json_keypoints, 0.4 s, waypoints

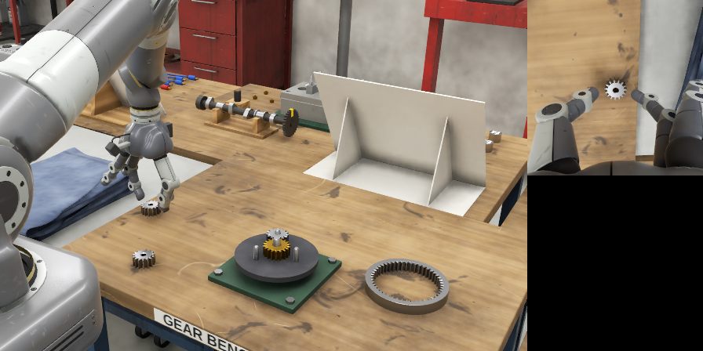R 687 261 890, 0 0 -100, 23 97 0, 56, tips 0 -40 175, 30 121 161, 0 39 178, -30 124 157. Base. Camera -283 -513 1500, 81 42 -42, 46 -89 1
{"arm": {"points": [687.2, 261.2, 1010.3, 677.8, 224.3, 890.3, 695.4, 298.0, 890.2], "thumb": [0.0, -40.5, 175.4], "index": [30.3, 120.6, 160.6], "middle": [0.0, 38.6, 178.1], "ring": [-30.3, 124.4, 156.7]}, "base": [0.0, 0.0, 0.000]}

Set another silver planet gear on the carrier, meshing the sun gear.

{"arm": {"points": [686.7, 260.9, 993.6, 677.5, 223.8, 873.7, 695.3, 298.0, 873.6], "thumb": [0.0, -40.7, 175.4], "index": [30.3, 124.9, 156.4], "middle": [0.0, 39.3, 178.0], "ring": [-30.3, 124.2, 157.0]}, "base": [0.2, 0.0, 0.000]}
